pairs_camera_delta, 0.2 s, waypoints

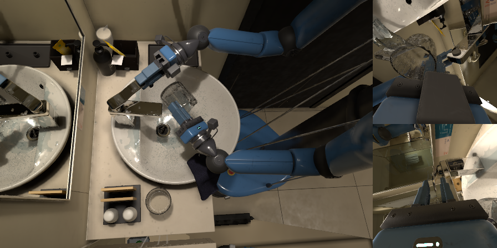R -134 -128 732, -77 63 -9, 6 21 98, 28. L -40 -56 788, -62 -77 19, -59 29 -76, 7. Camera 909, 8 -32 -95

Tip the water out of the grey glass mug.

R: position x=+0 y=+0 z=+0 | L: position x=+19 y=-8 z=-20 rotation rx=-0.5 ry=-23.1 rz=+2.3 grip=-7
